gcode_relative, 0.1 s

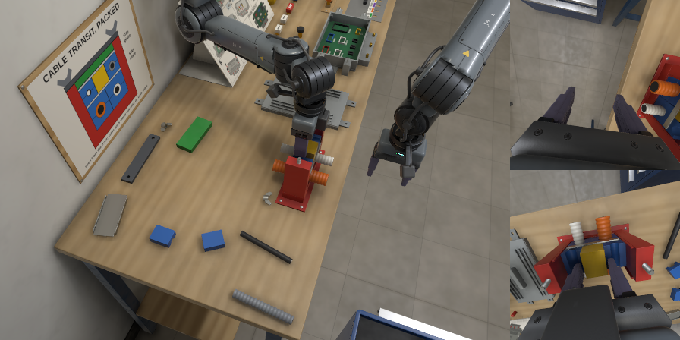R 362 -87 138, 1 1 -100, 82 -58 0, 47. L 489 81 120, 0 0 -100, -58 -81 0, 70. Base. Camera 925 -366 894, -56 15 -81, 27 96 0

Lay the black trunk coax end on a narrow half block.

T1 G91 G1 X-0.6 Y-13.6 Z12.2 A1.6 B-0.9 C-0.5 S46.7
